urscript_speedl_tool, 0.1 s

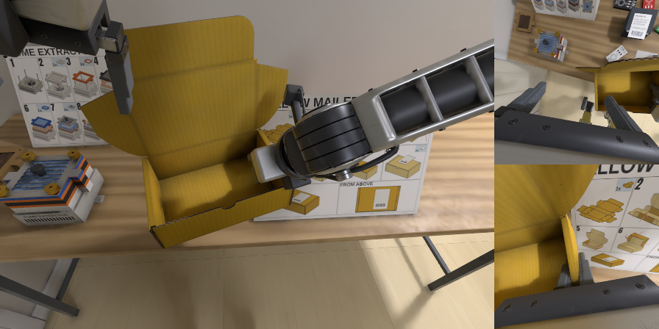R 43 328 300, -20 81 56, 94 0 35, 9. L -191 123 219, -28 93 24, 96 27 10, 110. Base. Head -2 47. Camera 532, 0 73 68, 100 0 0

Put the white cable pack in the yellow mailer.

speedl(in_tool([-0.050, 0.122, -0.034, 0.00, 0.00, 0.00]), a=5) # right
rq_move(239) # right
speedl(in_tool([0.000, 0.000, 0.000, 0.00, 0.00, 0.00]), a=5) # left
rq_move(0) # left
set_base([0.000, 0.000, 0.00])
set_head([0.00, 0.00])
